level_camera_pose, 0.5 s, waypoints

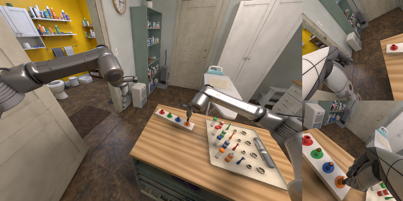R 276 512 540, 2 100 2, 32 -3 95, 4, tips 17 39 134, 25 57 135, 7 62 135, -12 46 60. L -143 325 484, 0 100 0, 9 0 -100, 104, tips 9 10 133, 25 -112 135, 6 -113 135, -11 -113 131. Base. Camera 662, 0 57 82, 100 0 0
R569628385502600502532497595004t500500500i500500500m500500500r500500500 L464581371500600500509500400104t500500500i500500500m500500500r500500500 B500500500

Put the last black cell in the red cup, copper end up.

R546630407501600504520496598000t499512496i499497498m500491496 L464581371500600500508500400104
